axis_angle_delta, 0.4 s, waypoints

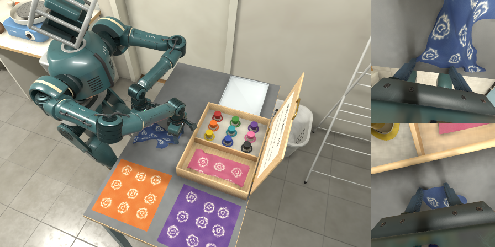R 481 -27 18, 0 -1 -100, 2 -100 1, 52. L 287 -9 19, -1 0 -100, -8 -100 0, 83. Base. Camera 845 -687 1091, -27 55 -79, 92 39 -5

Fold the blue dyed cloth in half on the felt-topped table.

right position: 0.0 0.0 0.0; rotation: 0.44 -0.88 -0.17 0.1
left position: 0.0 0.0 -0.2; rotation: -0.12 -0.04 0.99 0.8
base: 0.0 0.0 0.0
